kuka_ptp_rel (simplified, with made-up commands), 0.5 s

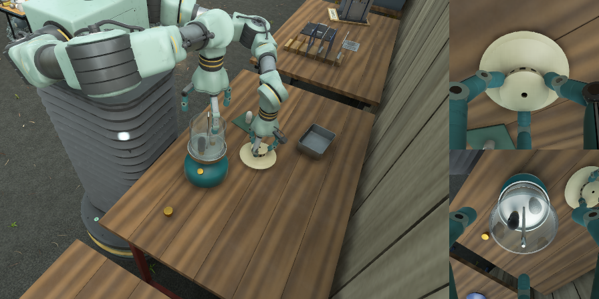R joints 114 17 -101 109 -98 95 -134, 414 -21 263, 0 0 -100, 98 22 0, 124, tips 0 -70 147, 61 35 146, -61 35 146. L joints 81 27 -95 86 -127 96 -59, 544 134 49, 0 0 -100, 0 -100 0, 53, tips 0 35 146, 30 -17 146, -30 -17 147. Torso joints 335. Base. Camera 708 -573 790, -26 63 -73, 88 46 7

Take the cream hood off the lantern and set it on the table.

R: PTP_REL {A1 -0.01, A2 0.06, A3 -0.03, A4 -0.02, A5 0.01, A6 0.00, A7 -0.08}
R: GRIP(124.0)
L: PTP_REL {A1 -0.06, A2 -0.04, A3 -0.03, A4 -0.13, A5 0.02, A6 -0.07, A7 -0.05}
L: GRIP(38.0)
